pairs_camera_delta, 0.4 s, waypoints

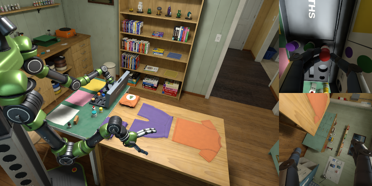R 57 279 944, 92 21 33, 29 -94 -19, 126, tips 0 -75 146, 12 74 147, -12 74 147. L -303 -28 1725, -6 81 58, 94 24 -24, 20, tips 0 18 145, 12 -19 147, -12 -18 146. Base. Camera 1895, 6 -81 -58

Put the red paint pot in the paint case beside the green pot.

R: position x=+0 y=+0 z=+0 | L: position x=-1 y=+13 z=+10 grip=-15 thumb thumb_x=+0 thumb_y=-10 thumb_z=-3 index index_x=+0 index_y=+10 index_z=-4 middle middle_x=+0 middle_y=+8 middle_z=-3 | base forward=+0 left=+0 turn_left=+0.0
